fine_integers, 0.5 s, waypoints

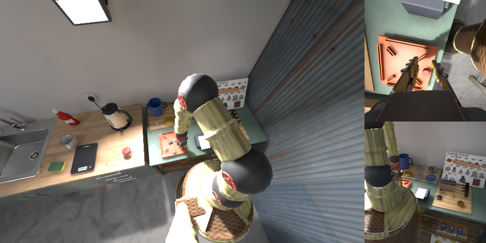R 357 160 958, 0 1 -100, -95 -33 0, 40. Base. Camera 42 188 1895, 50 -6 -87, -11 -99 0
35685,15995,95849,-25525,18197,47,3976,0,0,0

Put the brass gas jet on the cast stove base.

41999,-2636,96135,-29262,11489,42,3978,4,1,1
